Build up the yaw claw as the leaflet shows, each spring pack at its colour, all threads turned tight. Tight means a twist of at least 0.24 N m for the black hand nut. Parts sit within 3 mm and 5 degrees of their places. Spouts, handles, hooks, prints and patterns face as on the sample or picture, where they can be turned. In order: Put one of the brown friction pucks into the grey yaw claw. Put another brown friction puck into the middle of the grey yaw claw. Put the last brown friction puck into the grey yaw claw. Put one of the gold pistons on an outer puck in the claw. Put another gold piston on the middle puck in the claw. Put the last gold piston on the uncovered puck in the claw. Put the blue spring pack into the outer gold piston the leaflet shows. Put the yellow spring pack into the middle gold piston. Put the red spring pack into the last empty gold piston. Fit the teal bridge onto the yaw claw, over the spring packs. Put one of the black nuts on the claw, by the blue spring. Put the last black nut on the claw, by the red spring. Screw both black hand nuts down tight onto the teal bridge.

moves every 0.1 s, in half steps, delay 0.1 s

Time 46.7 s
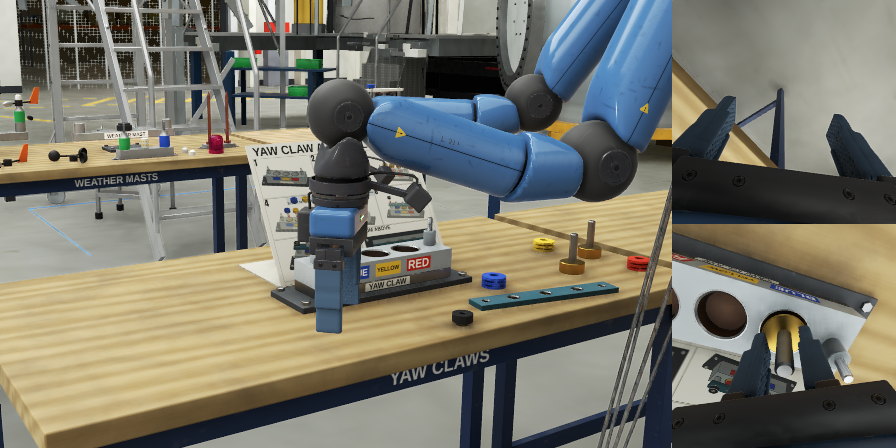C514 R501595615500600500450500413031e581530618 L500582487500600500480500402094e576538506

hold
R500482500
R501462498500500500508
R504440502
R510428507
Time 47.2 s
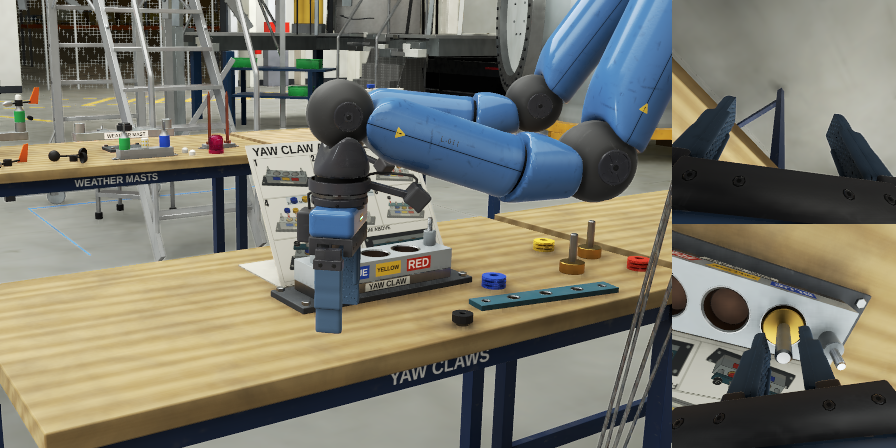C514 R501590615500600500450500413031e581531618 L499582487500600500480500402094e576538506

R531440529
R556462551
R570486564
R575504568
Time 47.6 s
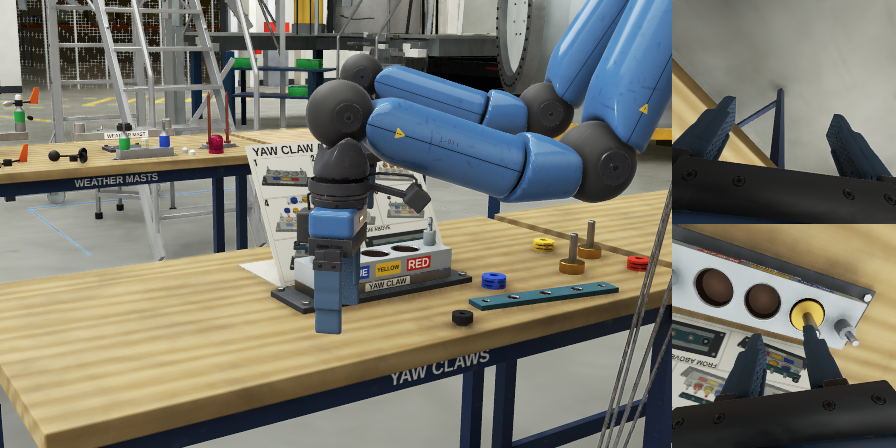C514 R510578623499600500450500413039e587534620 L499582487500600500480500402094e576538506

R576510570
R576506570
R577504569
R575504568
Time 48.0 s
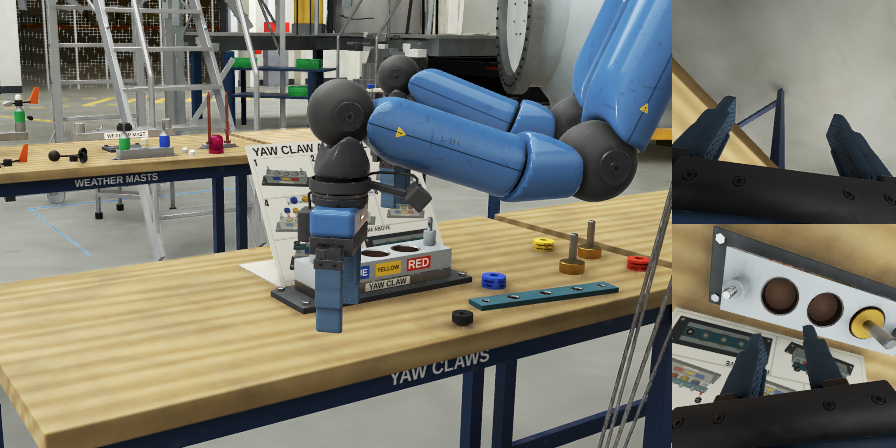C514 R526580638499600500450499413039e601540625 L500582487500600500480500402094e576538506

R575504568
R577506569
R578512567
R577516564
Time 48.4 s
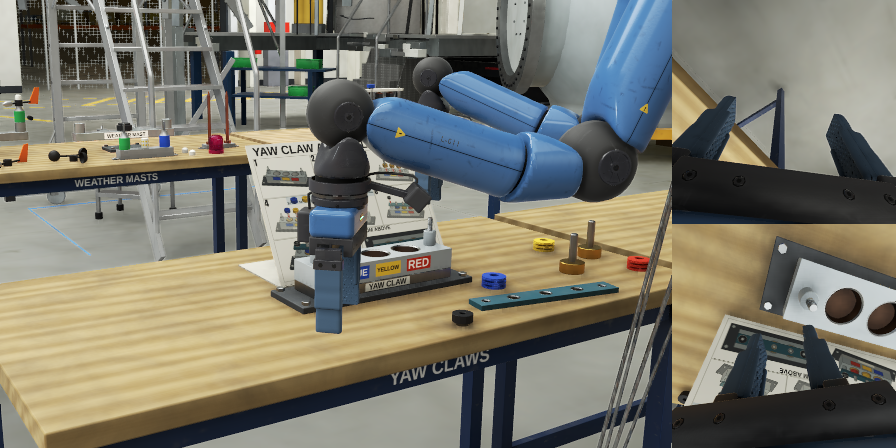C514 R543581653499600499450499413039e614544626 L500582487500600500480500402094e576538506

R575520563
R572524560
R563524550
R552520540
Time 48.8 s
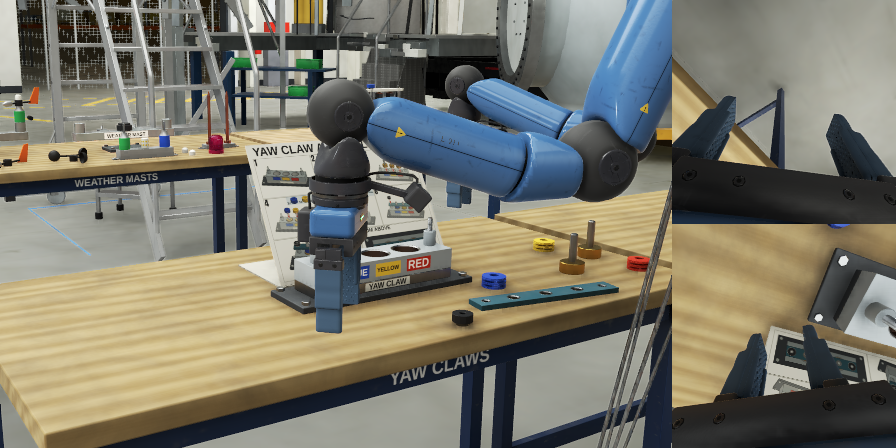C514 R560586667499600499450499413039e624545624 L500582487500600500480500402094e576538506

R536512529
R522508519
hold
R504500502
